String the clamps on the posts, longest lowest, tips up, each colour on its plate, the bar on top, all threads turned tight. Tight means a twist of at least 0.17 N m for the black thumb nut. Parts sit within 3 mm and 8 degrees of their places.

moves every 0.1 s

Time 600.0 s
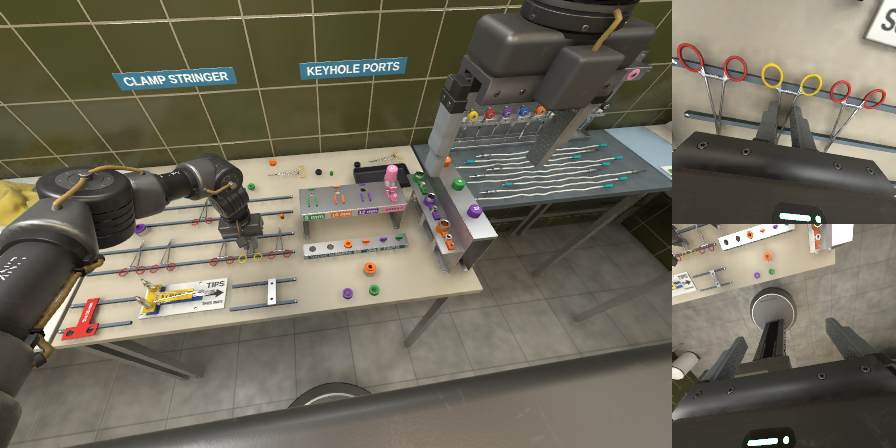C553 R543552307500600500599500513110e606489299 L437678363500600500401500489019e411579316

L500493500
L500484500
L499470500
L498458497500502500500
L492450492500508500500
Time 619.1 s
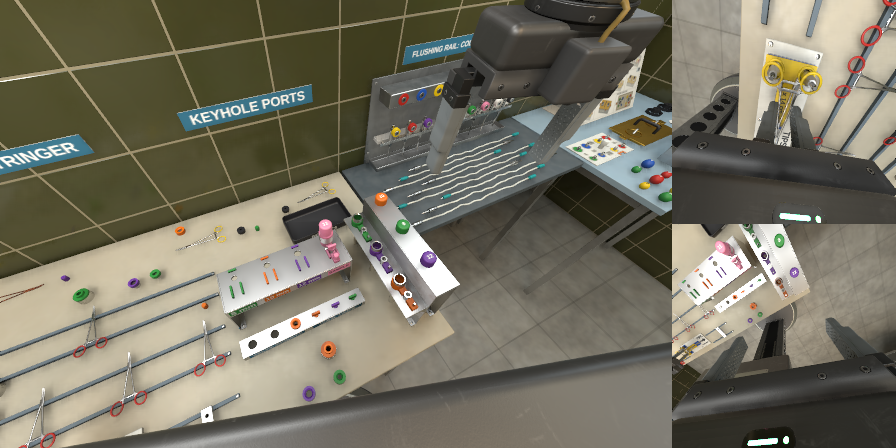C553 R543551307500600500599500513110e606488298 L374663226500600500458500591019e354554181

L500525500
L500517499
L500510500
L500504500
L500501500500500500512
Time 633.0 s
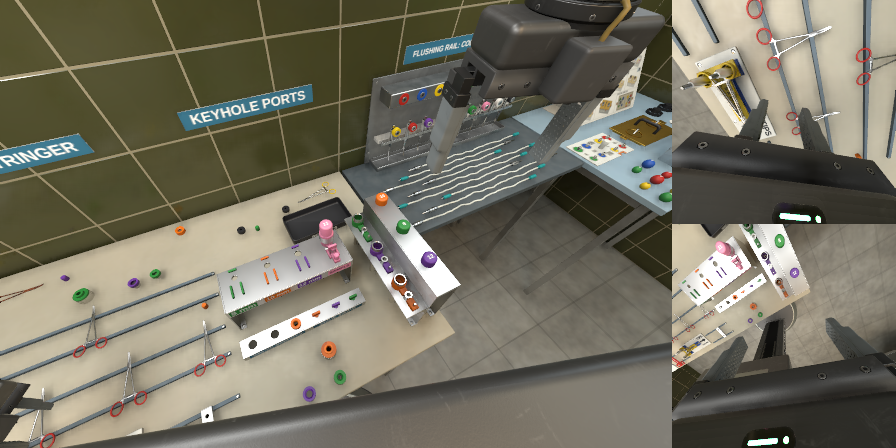C553 R543551307500600500599500513110e606488298 L368652255496600500517500599045e344556205

L492500548501531503505
L491500549501531503500
L491501549501531502500
L491501548502530502500
L491501548502530502500
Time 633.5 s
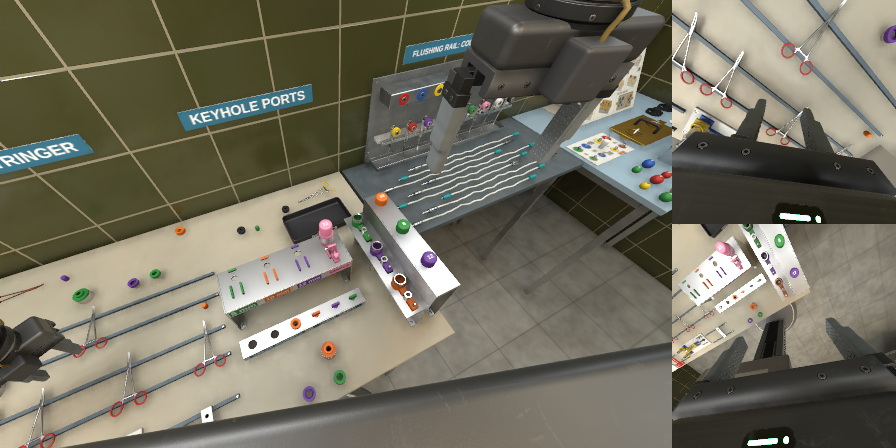C553 R543551307500600500599500513110e606488298 L364652280494600506566500575049e342559226

L492500548502530502500e500501535
L492501548502531502503
L492500549503531501500
L492501548502531501504
L492500548503530501500
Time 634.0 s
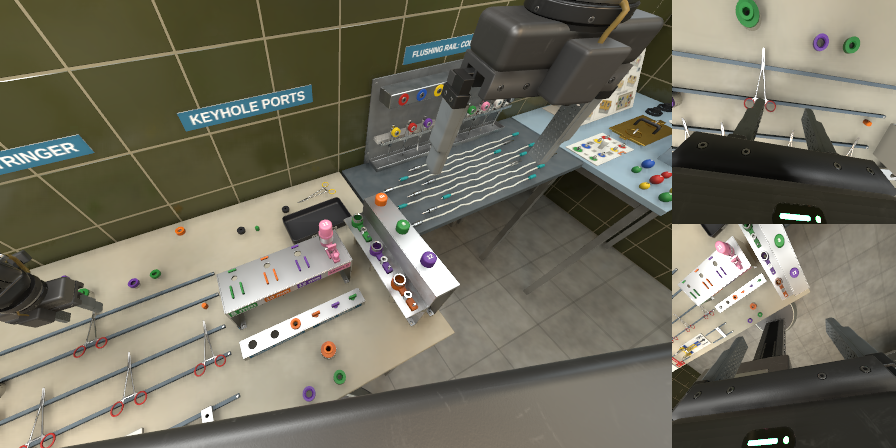C553 R543551307500600500599500513110e606488298 L360653305496599512596500530053e343560243

L492501546503529501500
L494500542503527501500
L495500537502524501500
L496500530502519500500
L496500523501515500503
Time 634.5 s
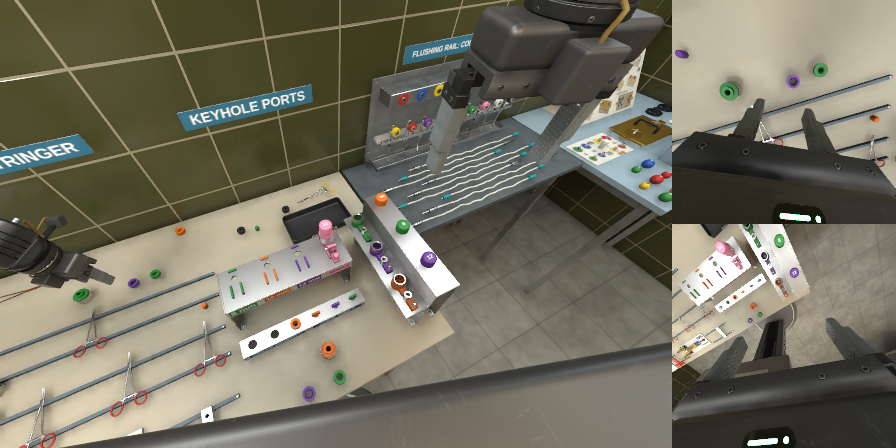C553 R543551307500600500599500513110e606488298 L357653323502599516600500490053e346562257

L497500515501510500500
L499500509501506500500
hold
L500499501
hold
L500500500500500500500
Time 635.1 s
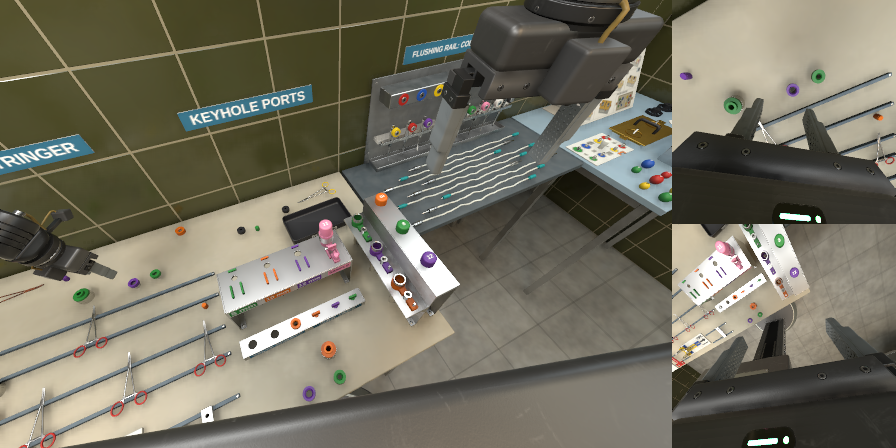C553 R543551307500600500599500513110e606488298 L357653328503599516598500480056e347562260

L500500500
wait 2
B498500496
B492500485
B484500468
L502498499 B477501453
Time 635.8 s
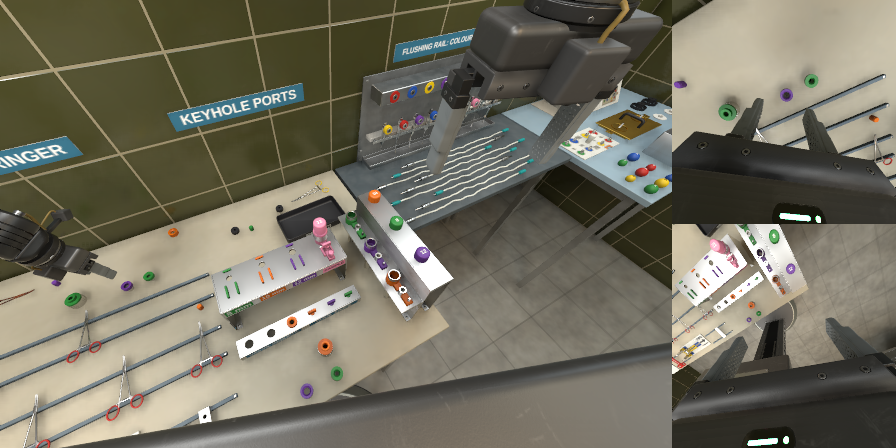C553 R543551307500600500599500513110e608488295 L357654327504599516598500480056e349562260

R504499495 L503497499 B471502441
B467502435
L502499500 B465502432
B467502435
L499501500500501500500 B470502440
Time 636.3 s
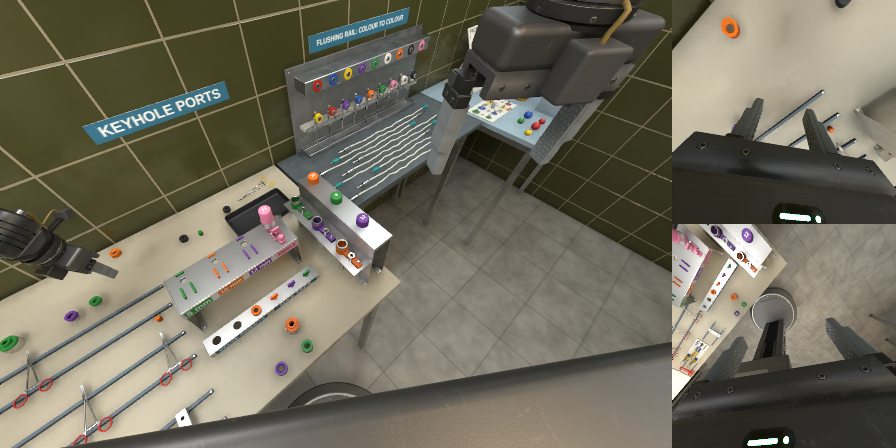C553 R543551307500600500599500513110e605488298 L357653328503599516598500480056e347562261

L498501500 B476501451
L498501500500500500500 B483501465
B491501482
L498502501 B500500490
R497500503 L498502500 B513500484
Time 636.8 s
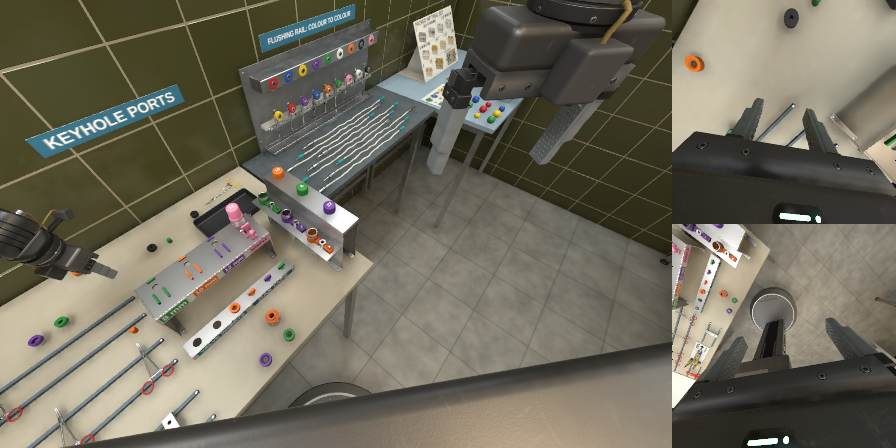C553 R543551307500600501599500513110e606488299 L356653328503599517598500480056e347562261

L499502502 B526500466
R501502506 B538499449
R504503507 L503501507 B546498438
L504500505 B550497433
B550497433
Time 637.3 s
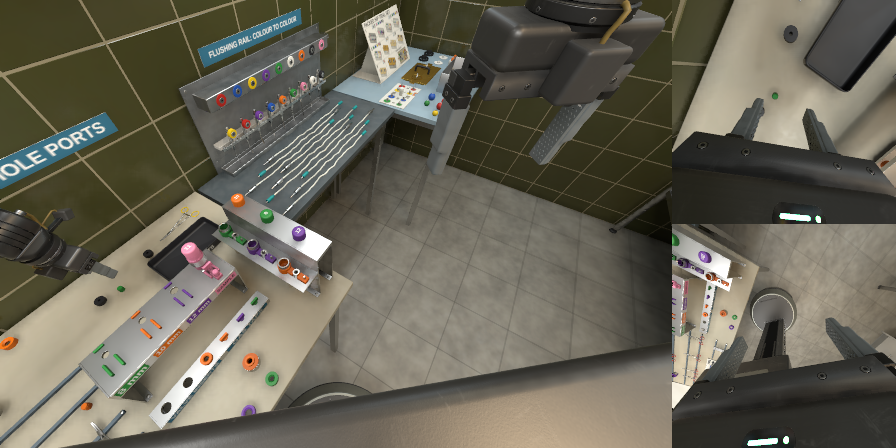C553 R543551307500600500599500513110e606488298 L357653328504599516598500480056e348562260

B545497441
B536498453
B525499467
L499498496 B512499485
R499498496 L498498495
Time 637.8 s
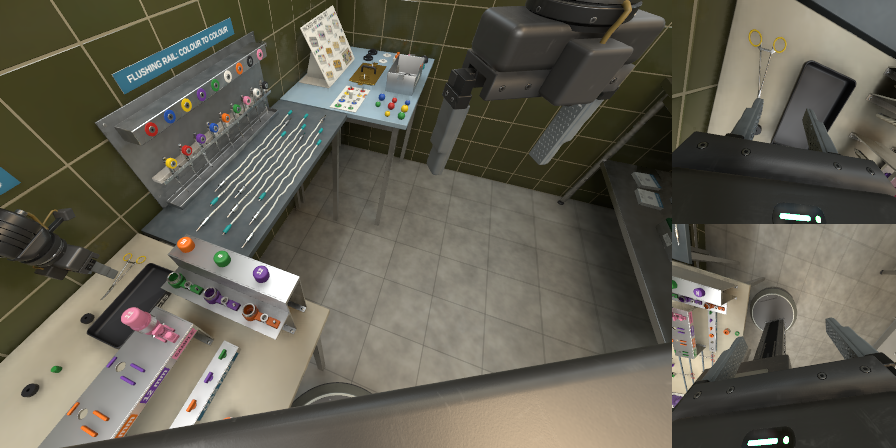C553 R543552306500600500599500513110e606488297 L357653328503599516598500480056e347562259

hold
hold
hold
hold
hold
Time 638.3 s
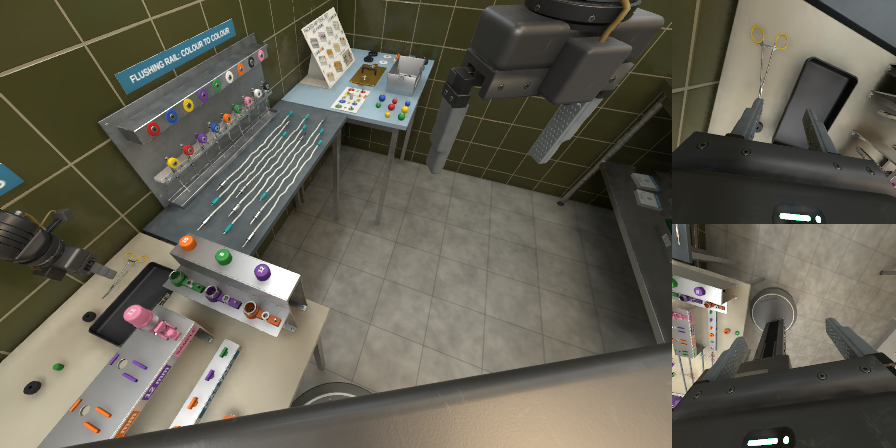C553 R543551307500600500599500513110e606488298 L356653328503599516598500480056e347562260

hold
hold
hold
hold
L496502507 B500500500
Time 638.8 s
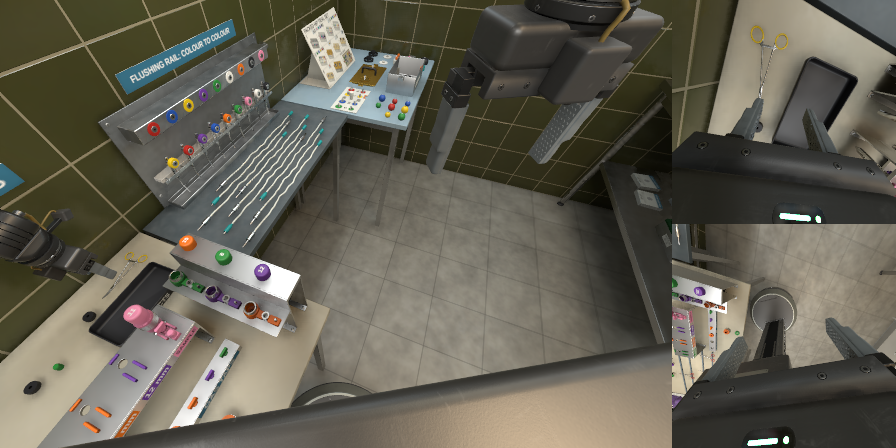C553 R543551307500600500599500513110e606488299 L356653328503599517598500480056e348562260

L492505513
L487507519
L485508521
L487507518
L492504512
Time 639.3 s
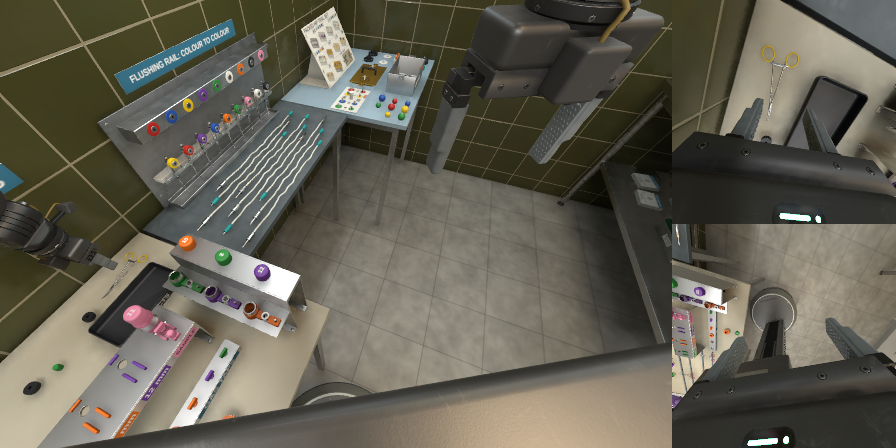C553 R543551307500600500599500513110e606488298 L351656336504599516598500480056e351564269

L496501506
hold
hold
hold
hold
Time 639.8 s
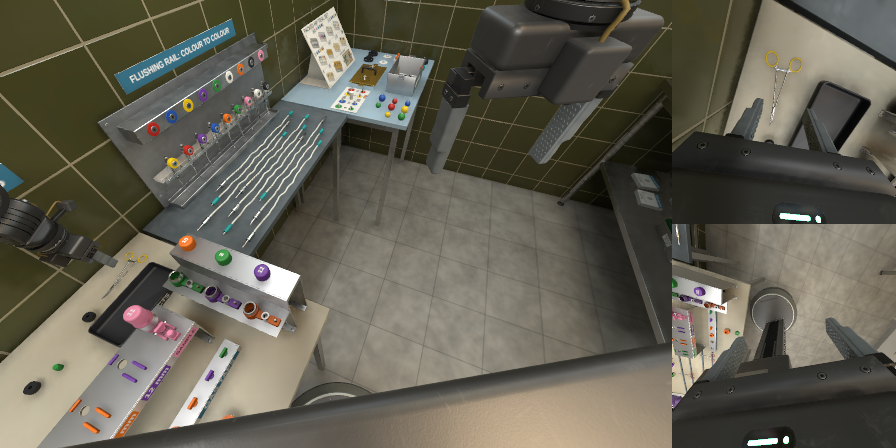C553 R543551307500600500599500513110e606488298 L350657338503599516598500480056e352565270

L501504502498500500500
L502509504496501501504
L503518508493501502500
L503526510490500502503
L503532510490500502500
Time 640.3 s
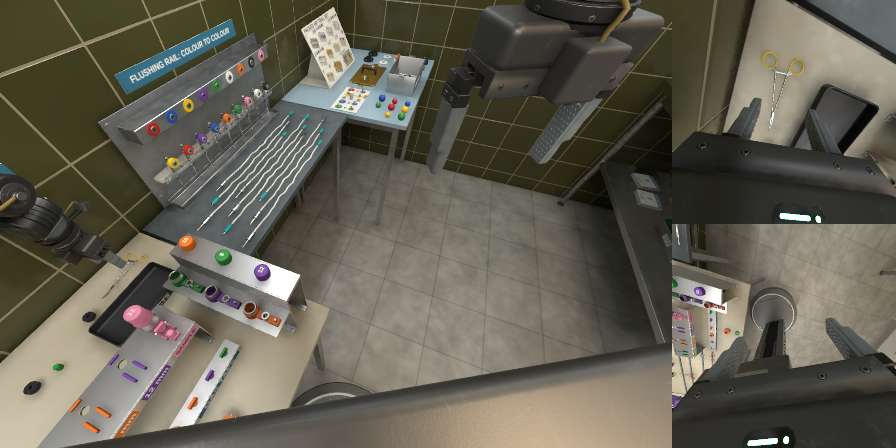C553 R543551307500600500599500513110e606488299 L350663341502600507598500479061e359568281

L502534508492500502500
L501532504
L501526501499500501500
L499518499
L500511499
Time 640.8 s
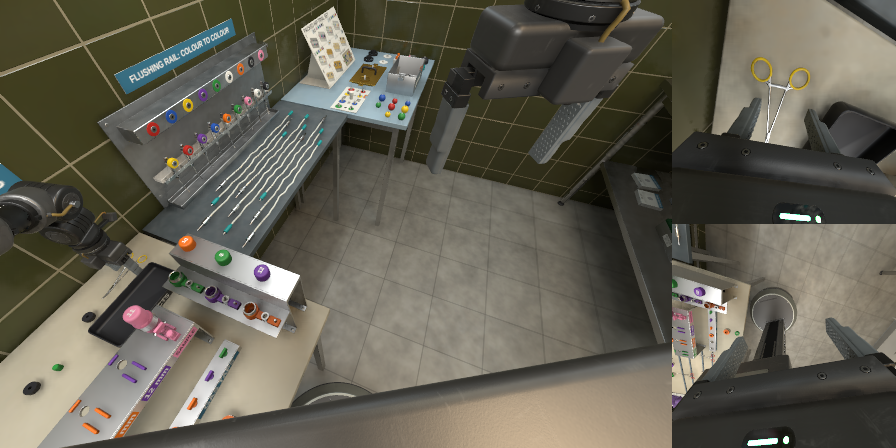C553 R543551307500600500599500513110e606488298 L351678343500600500598500479061e371579293

hold
hold
L500501501
L500501501500500500460
L500501501500500500460
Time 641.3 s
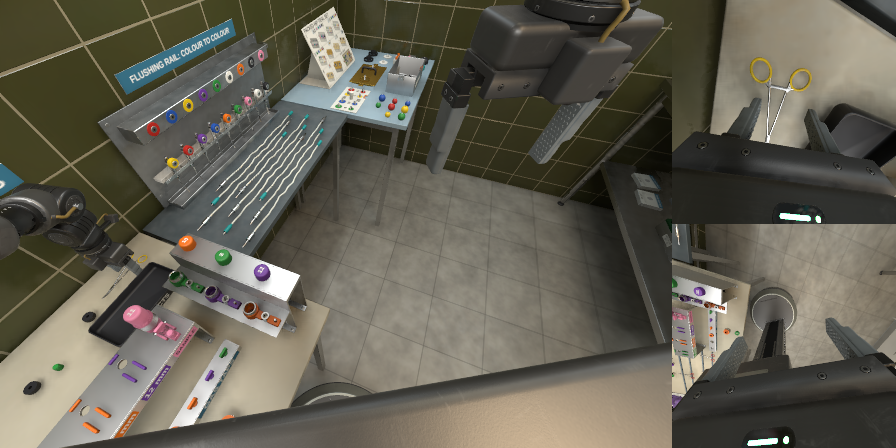C553 R543551307500600500599500513110e606488298 L351679343500600500598500479061e371579293

L500501500500500500460
L500501500500500500461
hold
hold
hold
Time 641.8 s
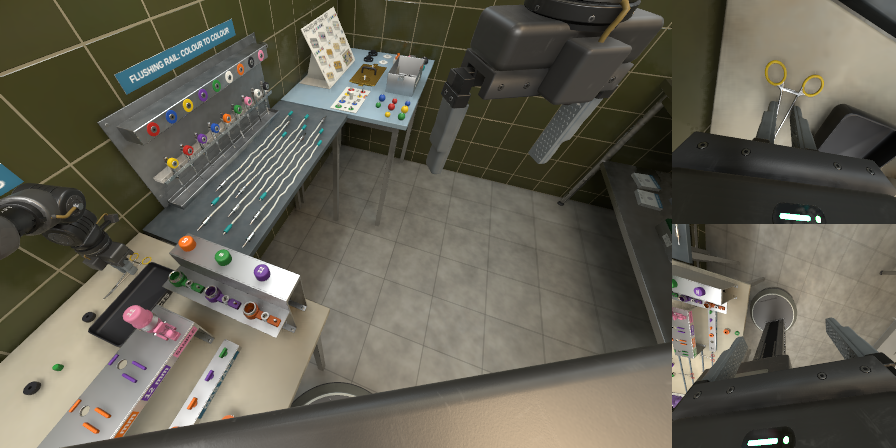C553 R543551307500600500599500513110e606488298 L351679343500600500598500479019e371579293

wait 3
L500495500
L500486500
L500471500
L501458499
L503450495
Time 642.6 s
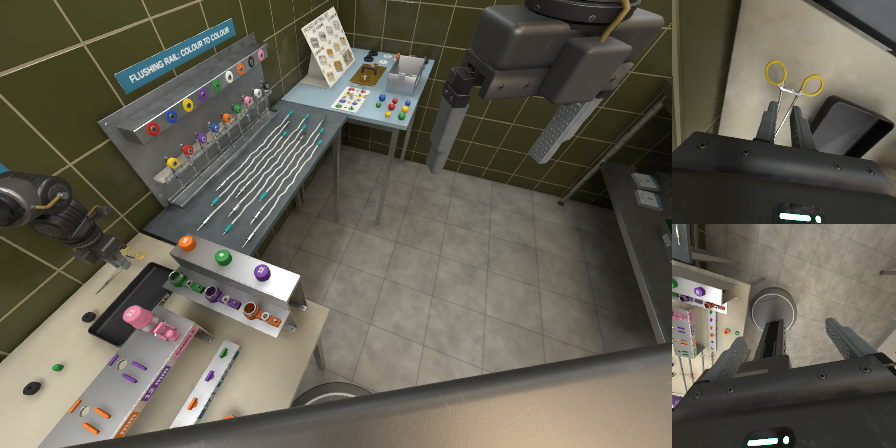C553 R543551307500600500599500513110e606488298 L351669343500600500598500479019e367572290

L508448489
L517459477
L525473466e474480465
L530488460e478484465
L530496461e483492472
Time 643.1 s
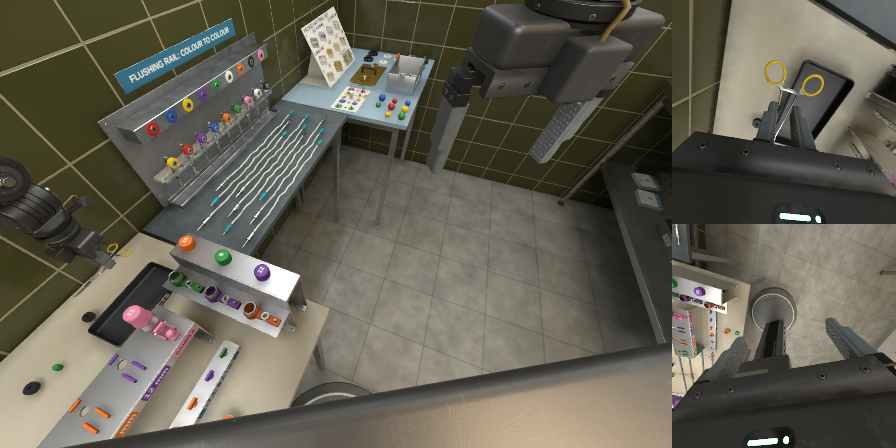C553 R543551307500600500599500513110e606488298 L360651330499600501598501479019e354559274

L525500467e488498478
L520500474
L513500483
L508501490
L504501495
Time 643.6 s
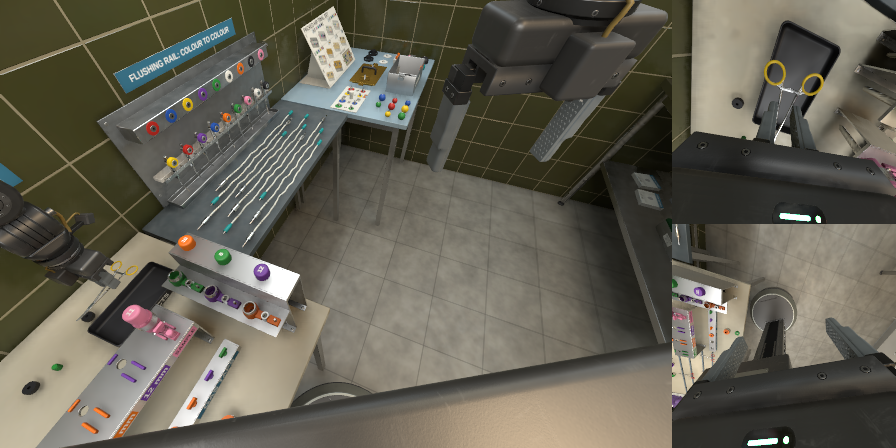C553 R543551307500600500599500513110e606488298 L369650318500600500598500479019e350558266

L502500498
hold
hold
B499500502
B497500509
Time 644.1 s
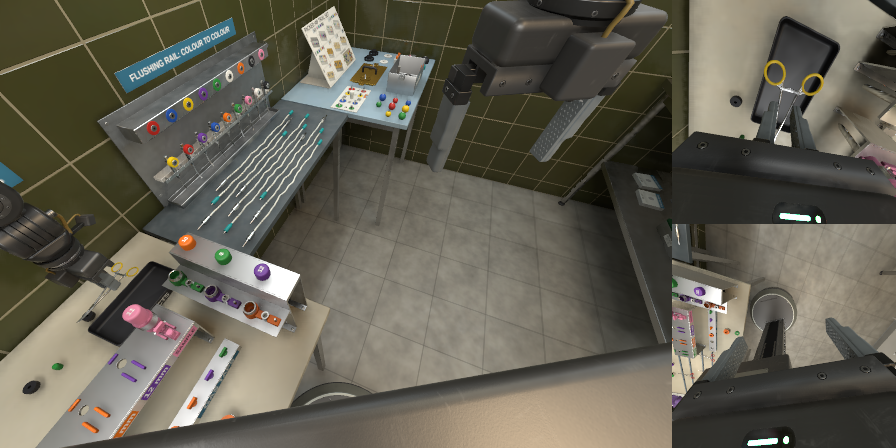C553 R543551307500600500599500513110e606488298 L369650318500600500598500479019e350558266

B494500520
L499500498 B491500531
R498499498 B488500540
B485499549
L499499498 B482499557
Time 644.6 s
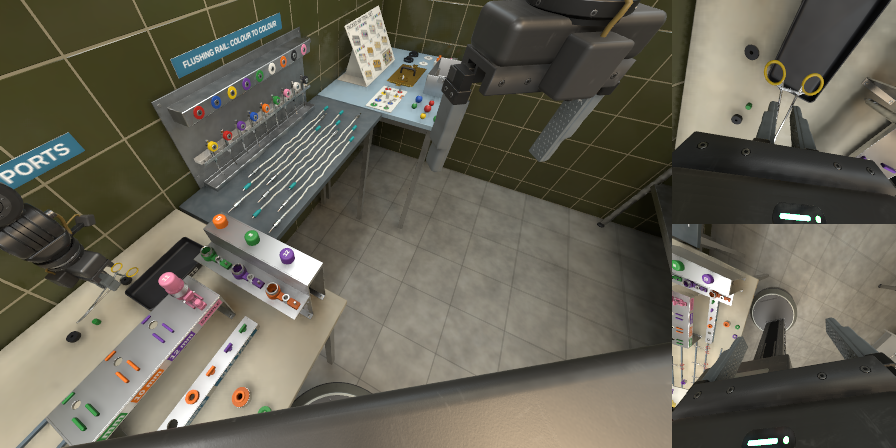C553 R543551307500600500599500513110e607488296 L369650318500600500598500479019e350558270

B480499563
B479499568
B477498574
R500500500 B476498577
B476498577
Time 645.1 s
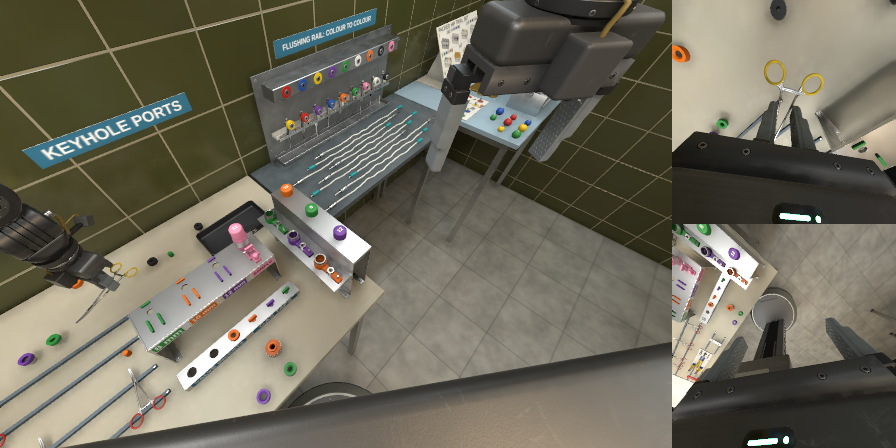C553 R543551307500600500599500513110e608488296 L369650317500600500598500479019e351558271

L500500499 B476498578
B476498578
B477498574
B477498572
B479498565
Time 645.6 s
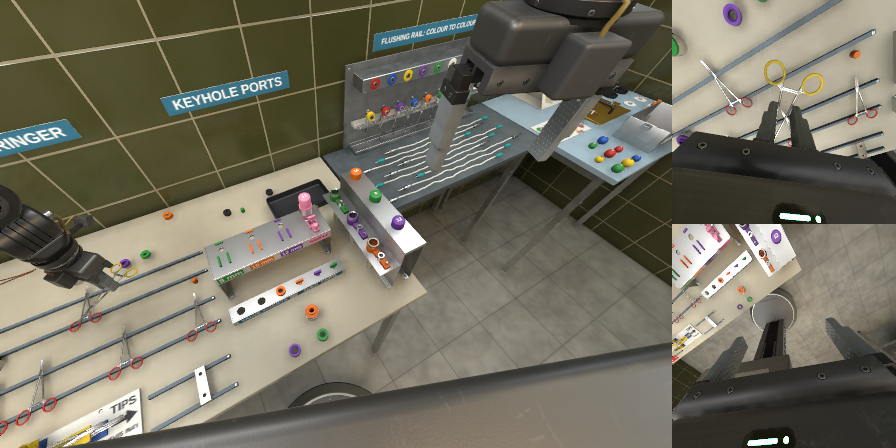C553 R543551307500600500599500513110e607488297 L369650317500600500598500479019e351558270

B482499559
L501499501 B484499552
B486499546
B489499536
R501500500 L501500501 B492499527
